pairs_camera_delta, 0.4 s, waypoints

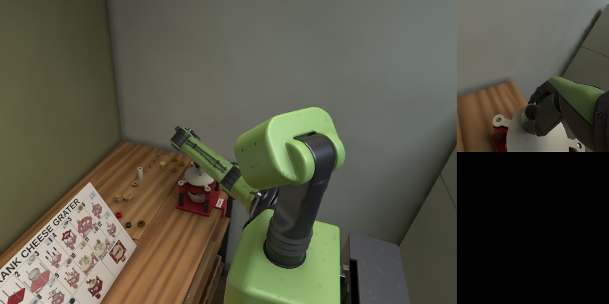R -105 54 1376, -17 62 77, 95 -9 29, 31, tips 15 22 125, 24 68 125, 6 69 125, -10 43 56. Base. Camera 1849, 9 -83 -56

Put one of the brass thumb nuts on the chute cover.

position x=+0 y=+2 z=+2 rotation rx=-0.1 ry=+0.0 rz=+0.0 grip=-15 thumb thumb_x=+2 thumb_y=+22 thumb_z=-5 index index_x=-1 index_y=-10 index_z=-3 middle middle_x=+0 middle_y=-10 middle_z=-4 ring ring_x=+0 ring_y=+0 ring_z=+0 | base forward=+0 left=+0 turn_left=+0.0
